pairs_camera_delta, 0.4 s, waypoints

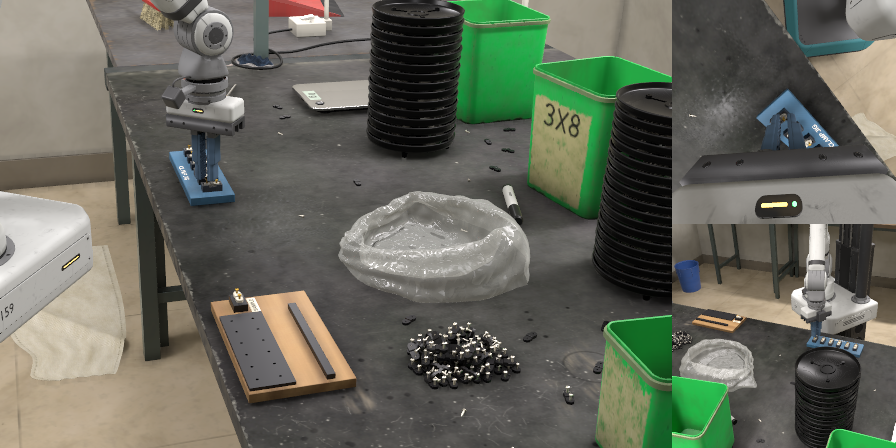R -202 -82 1552, -3 91 41, -94 -17 29, 10. Camera 1385, 3 -91 -42

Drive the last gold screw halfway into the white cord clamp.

position x=+0 y=+0 z=+0 rotation rx=+1.6 ry=-44.1 rz=-20.0 grip=+1
